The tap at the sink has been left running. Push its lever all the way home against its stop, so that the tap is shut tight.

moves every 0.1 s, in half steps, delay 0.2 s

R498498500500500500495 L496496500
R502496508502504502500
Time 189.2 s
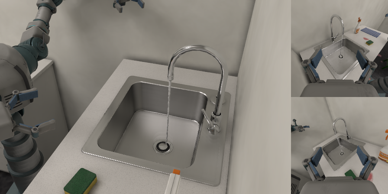C538 R440610376579512561557524421096e380679330 L484610545550526417414499448096e379614599

R512492524502508506489
R525488544504514512500
R537490561506520516486e518438486 L498498500
R547498573508524518500e542434499
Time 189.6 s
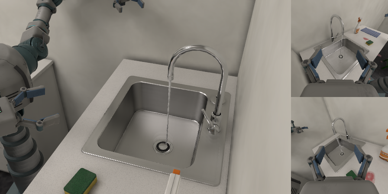C538 R444609382581516556551529419082e380673328 L484610544550526417414499448096e379614599

R557506581508526520484e570436515
R563516581508526520500e587444533
R567524579508526518484e597462550
R567532573506524518500
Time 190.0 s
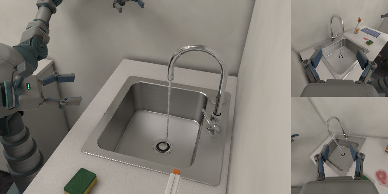C538 R456611398587526541529539413059e394659331 L484610545550526417414499448096e379614599

R567538567506522516484
R567544563506520514500
R569550559506520514484
R571554555506518514500
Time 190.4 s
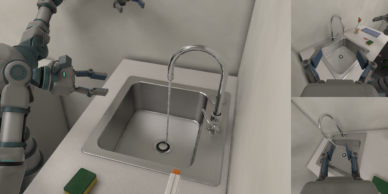C538 R472620414589536527509545411035e413655344 L484610545550526417414499448096e379614599

R569556551506516512485
R569558547504516512500
R571560543504514510485
R571562541504512508500
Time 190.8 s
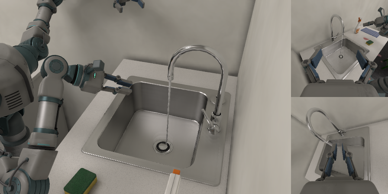C538 R488633426588545517493548413012e424658357 L484610545550526417414499448096e379614599

R573564539504512508500
R575564535502510508500
R577564533502508506500
R578564529502506504500
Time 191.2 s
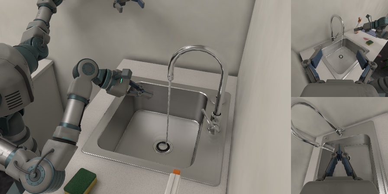C538 R505647435586551511482549415000e430663369 L484610545550526417414499448096e379614599

R578562527502506502500
R576554521502504502500
R570546515
R558536509
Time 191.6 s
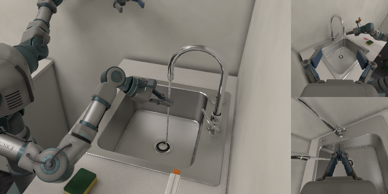C538 R523661441584553508476549416000e433666380 L484610545550526417414499448096e379614599

R548528505
R538518503e508492524
R528512500e508484516
R516504500
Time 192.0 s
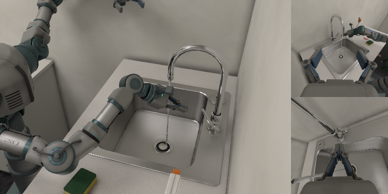C538 R535668443584553508476549416000e435666386 L484610545550526417414499448096e379613599

R506500498
hold
hold
R496496498
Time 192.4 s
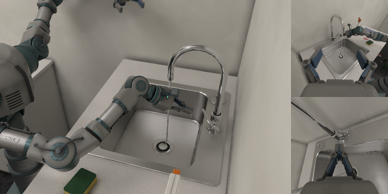C538 R537669443584553508476550416000e435664387 L484610545550526417414499448096e379614599

hold
hold
R496494498
R494492498
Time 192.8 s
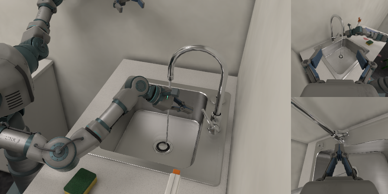C538 R537669443584553508476550416000e435664387 L484610545550526417414499448096e379614599

hold
hold
hold
R510498492
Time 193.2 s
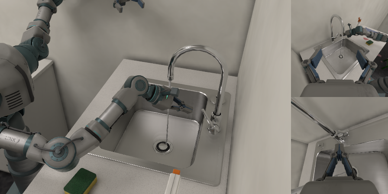C538 R537668443584553508476550417000e435664387 L484610545550526417414499448096e379614599

R522498486
R528496484
R530494484
R532490487
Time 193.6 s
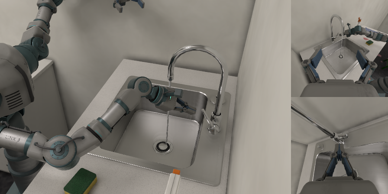C538 R542668441584553508476550416000e436663388 L484610545550526417414499448096e379614599

R534488487
R536488485
R538492483
R534494483
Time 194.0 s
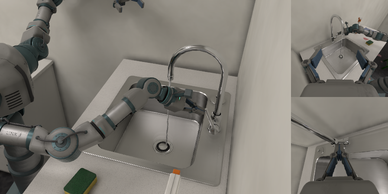C538 R549667439584553508477550416000e438658394 L484610545550526417414499448096e379613599

R528496484
R520498488
R514498490
R508500492500502500500
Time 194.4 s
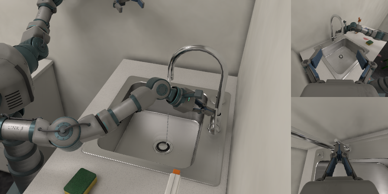C538 R556666437584553508477550416000e439654399 L484610545550526417414499448096e379613599

hold
hold
hold
R508500492
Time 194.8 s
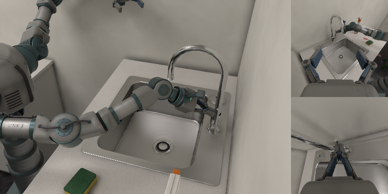C538 R556666437584554508476550417000e439653400 L484610545550526417414499448096e379613599

R512500490
hold
hold
hold
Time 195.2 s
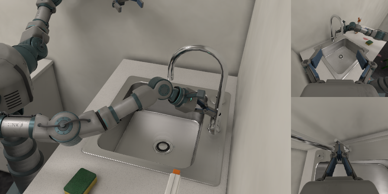C538 R556666437584554508476550417000e439652402 L483610545550526417414499448096e379613599

hold
R494498494
R472494498500502498523
R438486497
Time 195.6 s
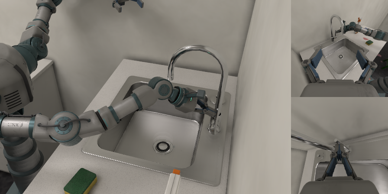C538 R556666436584554508476550416000e439653400 L484610545550526417414499448096e379613599

R410472491500500498540
R400462480500500500540
R404460474500500502540
R418466475500500502540
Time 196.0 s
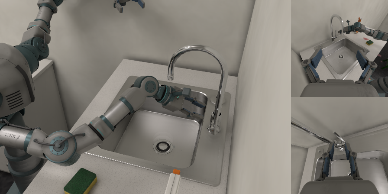C538 R540661435585553507476550417053e435660383 L484610545550526417414499449096e379613599

R430470479502500500528
R446476485
R460482489500500502500
R476490494
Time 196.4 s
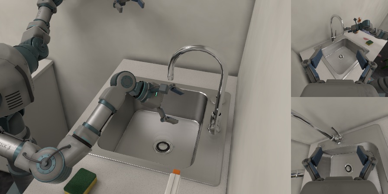C538 R525655430585552508476551417096e431661372 L484610545550526417414499448096e379614599

hold
hold
hold
hold
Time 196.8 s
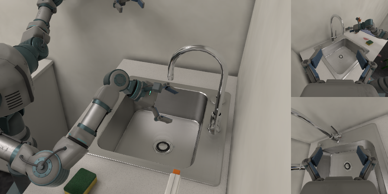C538 R523654429584553507476550417096e431661371 L484610545550526417414499448096e379614599

hold
hold
hold
hold
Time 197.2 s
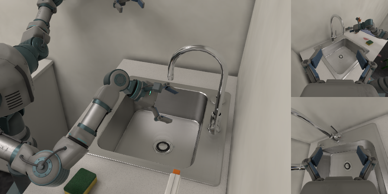C538 R523654429584553507476550417096e431661371 L484610545550526417414499448096e379614599

hold
hold
hold
hold
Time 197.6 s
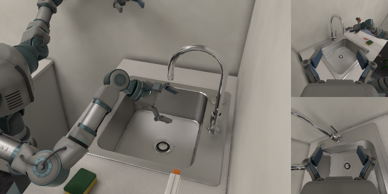C538 R523654429584553507476550417096e431661371 L484610545550526417414499448096e379614599

hold
hold
hold
hold
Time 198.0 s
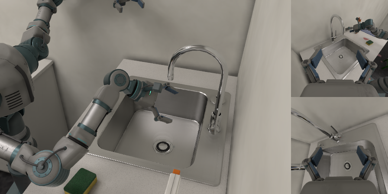C538 R523654429584553507476550417096e431661371 L484610545550526417414499448096e379614599

hold
hold
hold
hold
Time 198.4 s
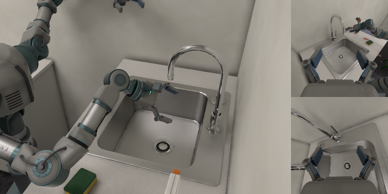C538 R523654429584553507476550417096e431661371 L484610545550526417414499448096e379614599

done
